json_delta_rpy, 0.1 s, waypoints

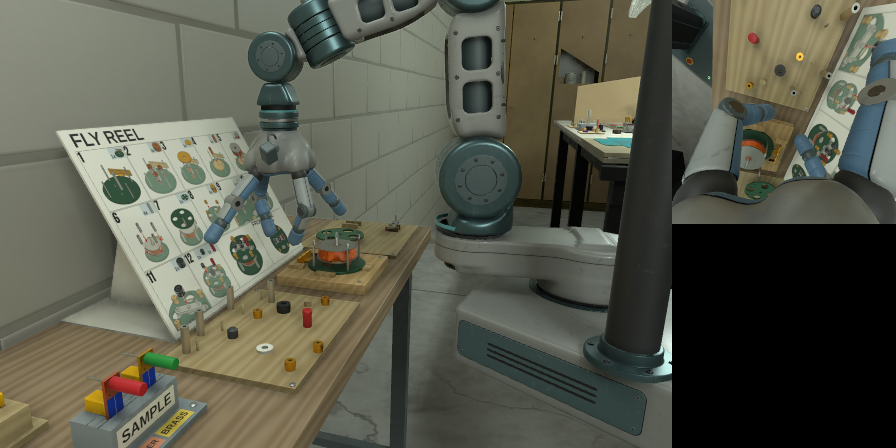R 413 292 111, 0 0 -100, 100 5 0, 45, tips 0 -29 158, 124 0 138, 0 35 158, -124 0 138. Base. Camera -233 713 317, 75 -62 -25, -64 -77 -1

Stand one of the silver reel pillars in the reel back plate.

{"arm": {"position": {"x": -6.5, "y": 22.3, "z": -13.8}, "rotation": {"roll": 0.3, "pitch": -0.1, "yaw": -0.2}, "grip": 0.16, "thumb": {"thumb_x": 0.0, "thumb_y": 8.7, "thumb_z": 0.0}, "index": {"index_x": -0.1, "index_y": 0.0, "index_z": 0.3}, "middle": {"middle_x": 0.0, "middle_y": -11.7, "middle_z": 0.0}, "ring": {"ring_x": -0.3, "ring_y": 0.0, "ring_z": -0.3}}}
